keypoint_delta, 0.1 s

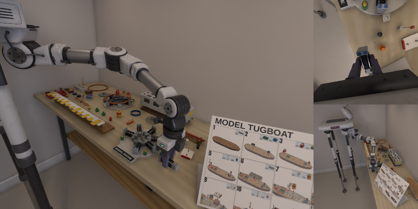R 76 417 420, -1 100 -1, 62 1 79, 27. Base. Camera 501, 3 41 91, 100 -8 0

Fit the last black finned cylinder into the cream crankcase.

R487480512508500506492500495 B500500500
